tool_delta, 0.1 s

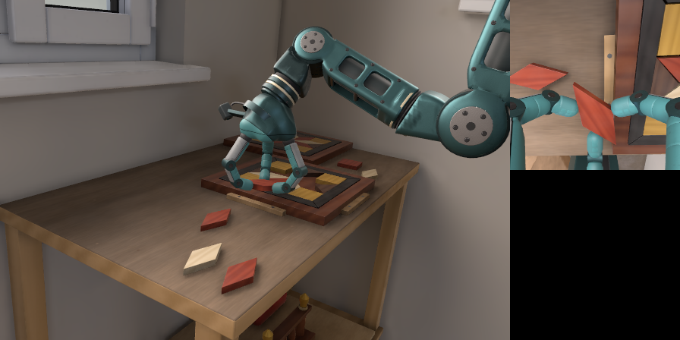R 35 263 717, 0 100 -1, 90 1 43, 40, tips 0 -29 136, 25 14 136, -24 14 136. Base. Camera 308, 3 30 95, 100 -8 0

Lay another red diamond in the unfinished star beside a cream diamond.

R524553502499501542498t500500500i498499499m501499500 B500500500
